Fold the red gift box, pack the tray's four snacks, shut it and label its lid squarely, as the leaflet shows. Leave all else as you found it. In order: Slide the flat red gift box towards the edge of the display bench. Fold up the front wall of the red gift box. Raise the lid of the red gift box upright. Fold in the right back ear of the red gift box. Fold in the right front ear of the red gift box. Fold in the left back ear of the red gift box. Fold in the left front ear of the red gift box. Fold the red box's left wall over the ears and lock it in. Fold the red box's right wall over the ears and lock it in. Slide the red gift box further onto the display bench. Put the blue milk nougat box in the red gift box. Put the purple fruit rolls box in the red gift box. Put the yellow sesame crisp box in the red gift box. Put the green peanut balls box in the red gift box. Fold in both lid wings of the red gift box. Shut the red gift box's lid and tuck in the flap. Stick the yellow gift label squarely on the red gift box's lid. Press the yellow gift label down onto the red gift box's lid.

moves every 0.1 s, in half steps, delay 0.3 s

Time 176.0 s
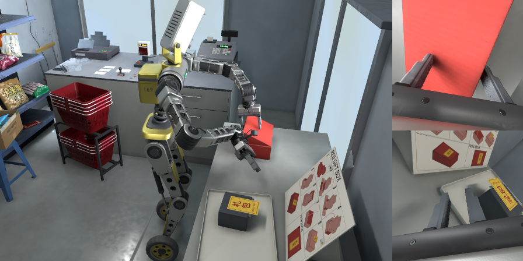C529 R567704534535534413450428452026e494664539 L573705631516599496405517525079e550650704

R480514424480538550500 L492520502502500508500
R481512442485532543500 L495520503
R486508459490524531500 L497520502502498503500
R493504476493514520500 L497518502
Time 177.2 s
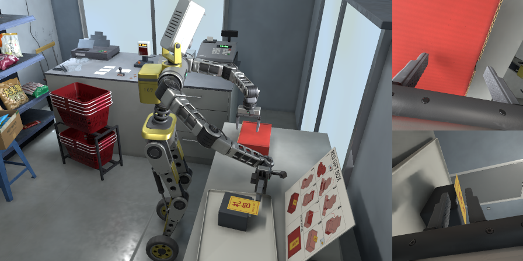C529 R562709500471505405499400495026e514672555 L570706632501600499403501526087e549652702

L600472535463504487500
L584478531470502487464
L560484521479502491500
L534490511488502495500
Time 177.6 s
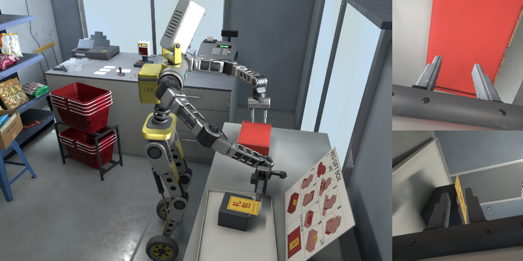C529 R562709500471505405499400495026e514672555 L587698638507597478404513526036e551650714

L514498504495500498500
L503500501
hold
hold
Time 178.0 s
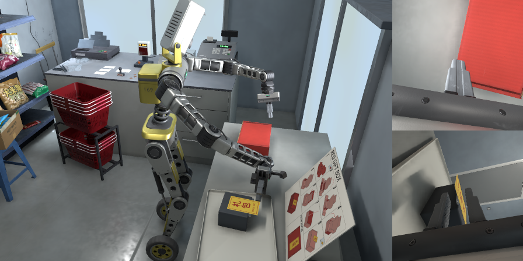C529 R562709500471505405499400495026e514672555 L601694643513592462406524525000e550652721

R497500486
R491502471
R487502464
R489502467
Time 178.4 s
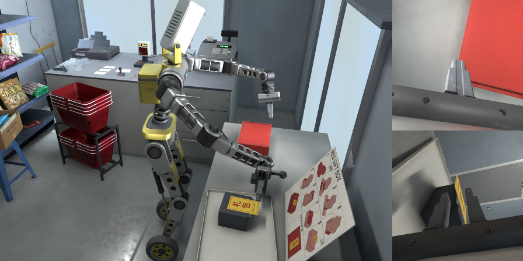C529 R562709499471505405498400495026e514672555 L601694643513591461406524525000e550652721

R494500481
R499500494
hold
R500500500500500500474
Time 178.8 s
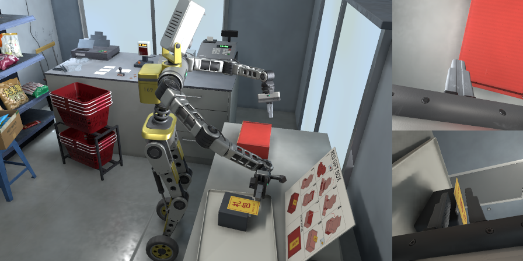C529 R559709492471505405498400495026e513672554 L601694643513591461406524525000e550652721

hold
hold
hold
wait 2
R500500500
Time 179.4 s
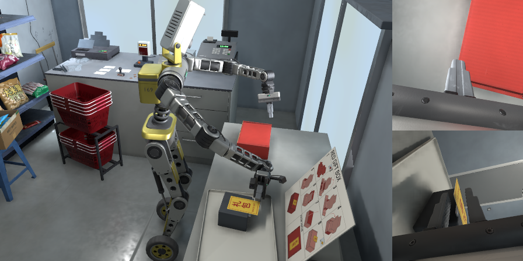C529 R559709492471505405498400495025e513672553 L601694643513591461406524525000e550652721

hold
hold
hold
R502488499
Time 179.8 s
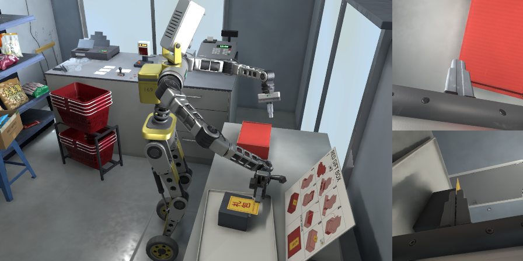C529 R559709492471505405498400495000e513672553 L601694643513591461406524525000e550652721

R506472499
R512454498
R517442497500498500500e499466482
R529436507498480501500e480456465
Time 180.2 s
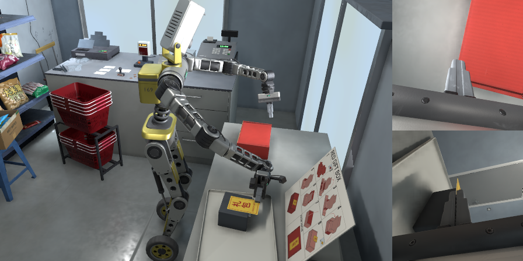C529 R559708492470505405499400495000e512671553 L601694643513591461406524525000e550652721

R540436521499460503500
R534450531504448503500
R523464537506442503500
R518478547510436506500
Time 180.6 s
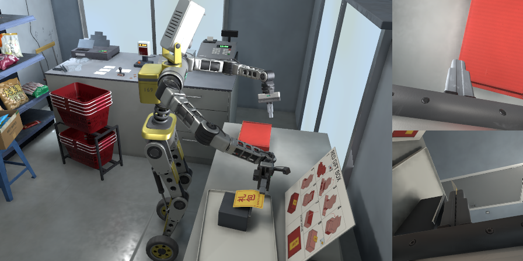C529 R564696492477505403499400495000e511664548 L601694643513591461406524525000e550652721

R513488559516432507500
R512494574520428507500
R514496586520428507500
R516496599518428508500
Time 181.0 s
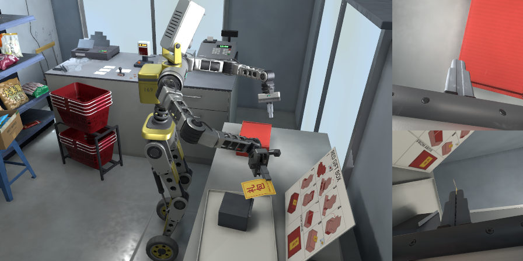C529 R569688501520510402505401491000e494656536 L601694643513591461406524525000e550652721

R517498608517426509500
R516498615514426508500
R514498618512428505500
R510500620510430506500
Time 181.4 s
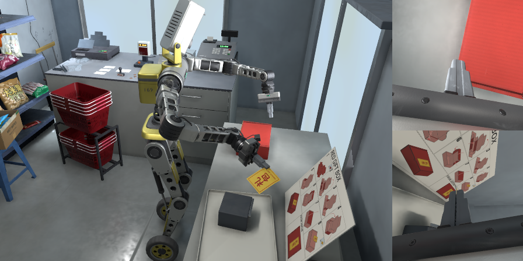C529 R572686519565524428518403483000e475648531 L601694643513591461406524525000e550652721

R508502620506432506500
R503506620505432504500
R498510618505430504500
R496508592505442502500
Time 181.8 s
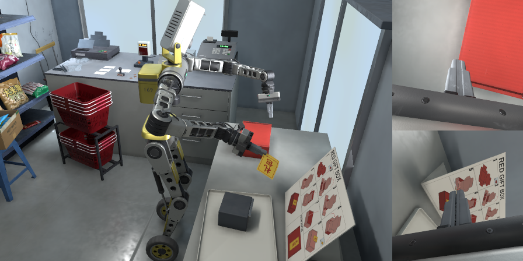C529 R575686545591533474531406488000e464643530 L601694643513591461406524525000e550652721

R497506557504464500500
R498508533503478501500
R497506527502484499500
R497504527502484499500
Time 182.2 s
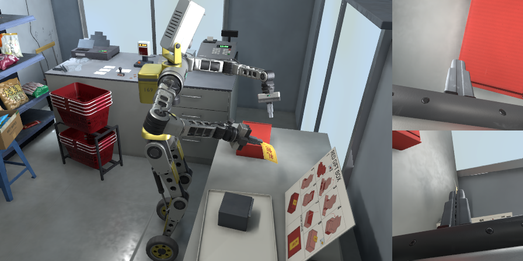C529 R574687569592535520536407502000e462642530 L601694643513591461406524525000e550652721

R498504529502484499500
R497504527501484502500
R494506526501482502500
R494506533503478501500
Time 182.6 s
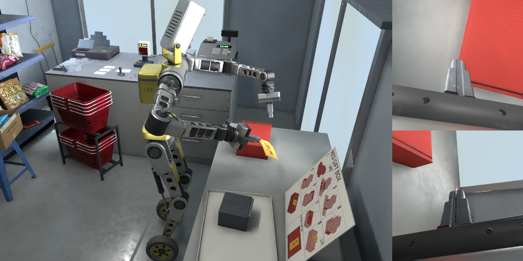C529 R573688576588535533535406506000e464643530 L601694643513591461406524525000e550652721

R490510568509458495500e530514499
R482518599514438492500e558518502 Le501498502
R481522616521428488500e582524507
R479524617524428486500
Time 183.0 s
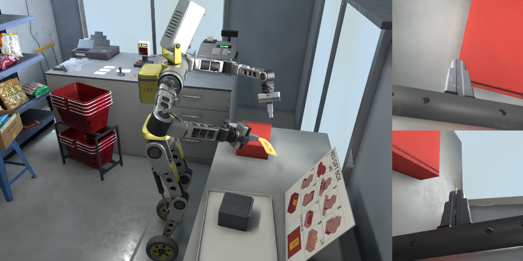C529 R572689582582535546534407510000e466644530 L601694643513591461406524525000e550652721

R477530609530438488500
R481526596532448487500
R488518569525464491500
R494512542515478494500
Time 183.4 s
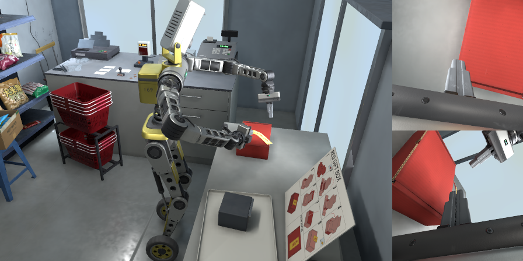C529 R568694605552520583522403510000e482650532 L601694643513591461406524525000e550652721

R496504518
R498502505502498499500
hold
R500500500
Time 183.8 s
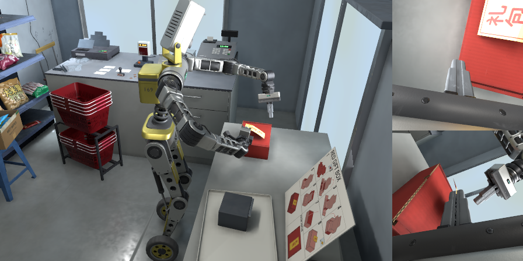C529 R566698621526501597514401497000e497660539 L601694643513591461406524525000e550652721

R502500499 L498502497
R507502496500498500500 L489504481
R511506496 L477508463
R507520496 L460516437
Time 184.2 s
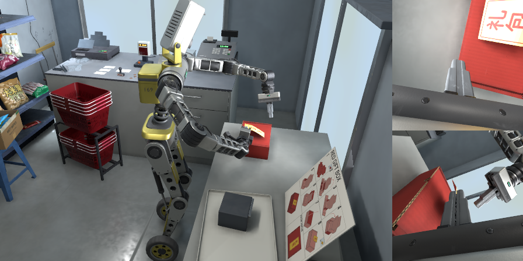C529 R565699622525500597513401496000e498661539 L601694643513591461406524525000e550652721

R498532497 L451522422504498500500
R492532498 L455530429522494494500
R492526498 L467532450536490491500
R497514499 L480526472536490491500
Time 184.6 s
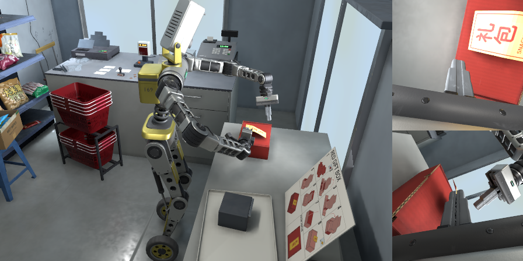C529 R567701621524500597513401496000e499662540 L596696635513591461406524525000e550653717

R500504500 L489520488528492493500
L495510496515494498500
L499502498504498500500
hold
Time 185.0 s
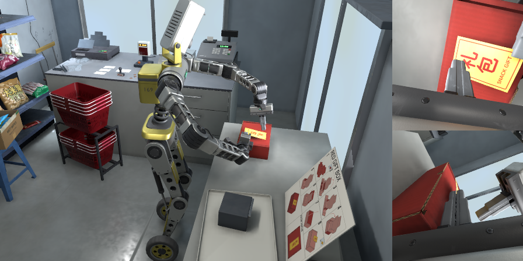C529 R566706621524499597513401496000e500665541 L588703623519597482406523524000e549651699

hold
hold
L500502500
L498512501
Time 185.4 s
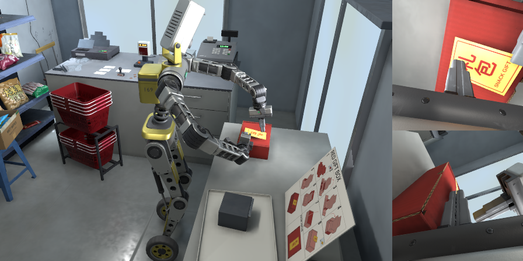C529 R566706621524500597513401496000e500665541 L588704622521597490405523523000e547650694

L498522501
L498526501
L500524500
L500520500e500502500
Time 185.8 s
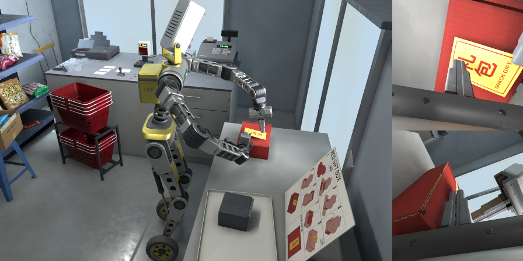C529 R566706621524500597513401496000e500665541 L588706623521597490405523524000e547650694

R500500500500498500513e507492501 L500516500
R500496500 L500510500
R502498499
hold
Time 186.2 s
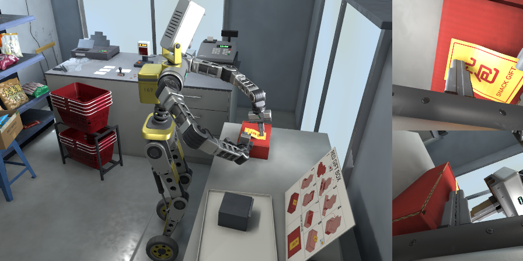C529 R566706621524500597513401497000e499665541 L588710623521597489405523524000e547653694

R501500497
R497500490
R491500475
R482496455
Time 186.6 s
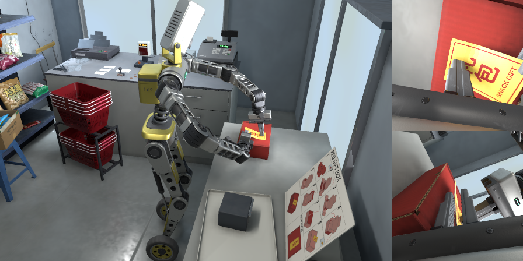C529 R566705621523500597513401497013e500663541 L588710623521597489406523524000e547652694

R477488442500500500508 L500506500
R465472435 L498496501
R454456430500500500525 L495484503
R449448430 L476482507
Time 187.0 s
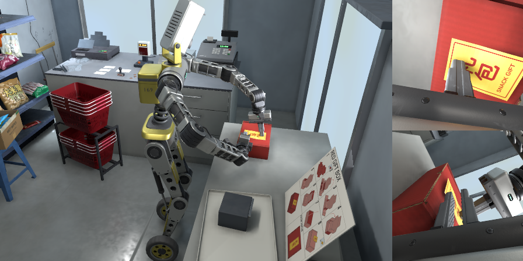C529 R563704614523500597513401497013e497662539 L588710623521597489406523524000e547652694

R449448434500500500521 L459488509
R461460451 L460502511
R475474468 L468512509
R489488485 L482518505
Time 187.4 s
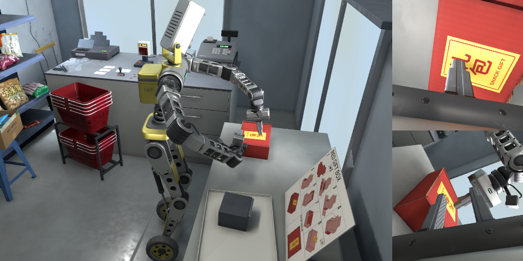C529 R553695598524500597513401497053e484654533 L584708623521597489405523524000e548651696

L494520501
R500500500 L500514500
R500500500 L500504500
L500494500
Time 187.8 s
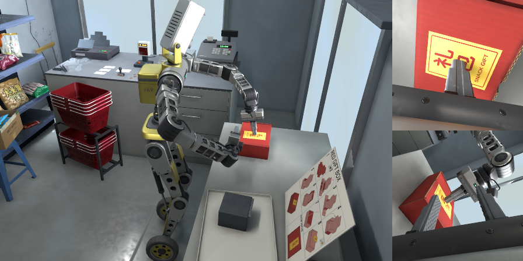C529 R548690592524500597513401497060e476650531 L578710625521597489405523524000e549653701

L496484500
L476482507
L458488512
L460502511
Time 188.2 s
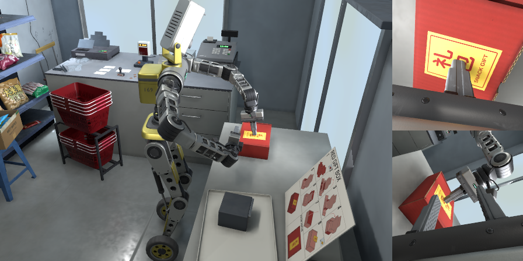C529 R548690592524500597513401497060e476650531 L578710625521597490405523524000e549653701

L470514508
L482520505
L494518501
L500512500
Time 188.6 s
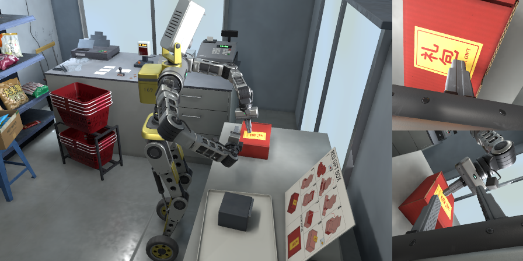C529 R548689592524500597513401497060e476650531 L570709627521597489405523523000e549653704

L502504499
L502492499
L500474500
L500452504e505470509
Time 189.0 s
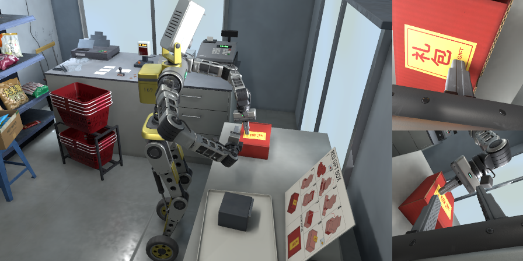C529 R548689592524500597513401497060e476650531 L569711627521597489405523523000e549654705

L502440515499500503512e506464519
L505446545496500509500
L507458574493502513524
L507460590492502514500
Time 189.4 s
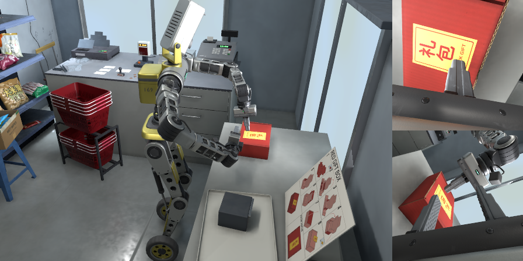C529 R548690592524500597513401497060e476650531 L569704628520597489405522523000e550651705

L506460596491502517523
L508462596491502517500
L508462596492502518522
L507462595494502517500e475488585
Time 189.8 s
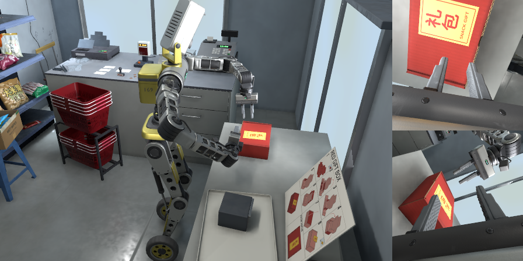C529 R548690592524500597513401497060e476650531 L570694645511598484404515523047e550648721

L506464588493500516521
L504472569495500512500
L504482544497500506500
L502492520497500504500
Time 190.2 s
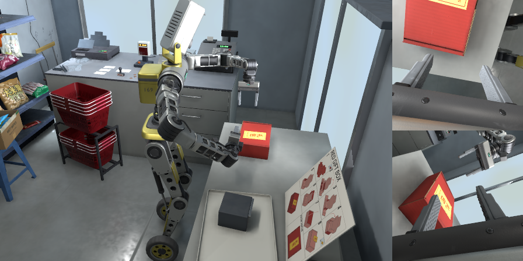C529 R548690592524500597513401497060e476650531 L572685666499597477403504524092e546646741

hold
hold
hold
L500500500
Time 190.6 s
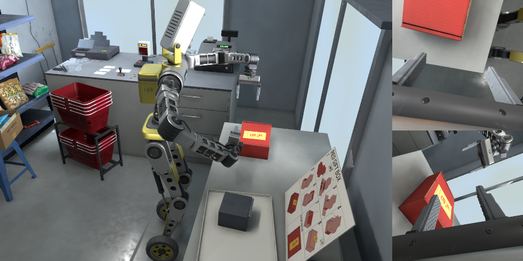C529 R548690592524500597513401497060e476650531 L572682674494596474403500524099e542646750

hold
hold
hold
hold
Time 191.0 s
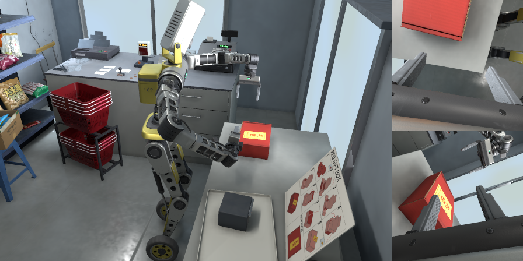C529 R548690592524500597513401497060e476650531 L572682674494597475403500524099e542646750

hold
hold
hold
hold
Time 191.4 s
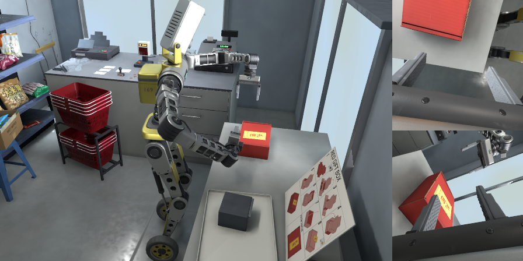C529 R548690592524500597513401497060e476650531 L572682674494597475403500524099e542646750

done
